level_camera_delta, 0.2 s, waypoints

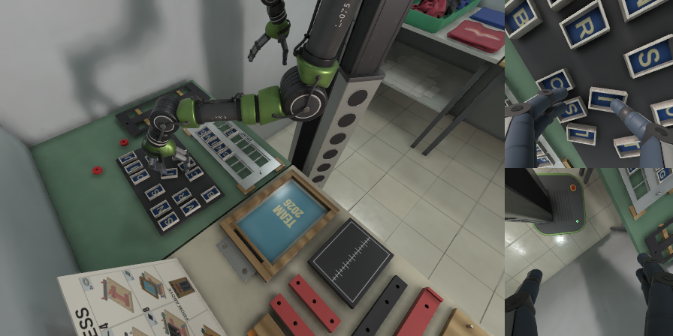R 82 497 902, -21 98 -4, -96 -22 -19, 126, tips 0 -75 146, 12 74 147, -12 74 147. L -239 644 457, 15 99 3, -97 16 -17, 59, tips 0 39 146, 12 -37 147, -12 -38 147. Base. Camera 1534, 3 81 59, 100 -4 0

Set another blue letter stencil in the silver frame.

R500500500t500500500i500500500m500500500 L497504499500500500501t500500500i500500500m500500500 B500500500
